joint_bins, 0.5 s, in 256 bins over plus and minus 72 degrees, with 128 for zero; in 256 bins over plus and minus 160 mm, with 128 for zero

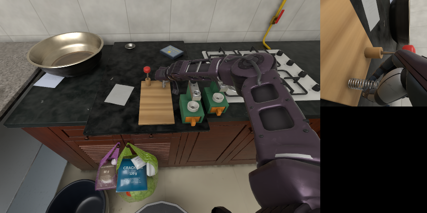R joints 91 28 -123 66 69 -14 -9, 694 -145 54, 52 -29 -80, 48 88 -1, 6, tips 13 26 105, 13 53 106, 6 37 60, -8 34 54, -18 33 49. Torso joints 664. Base. Head -11 50. Camera 127 -17 541, 63 -12 -77, -19 -98 0

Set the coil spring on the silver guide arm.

138 138 133 145 130 118 123 0 128 128 128 128 128 128 128 128 125 128 128 127 128 128 126 128 128 128 128 128 128
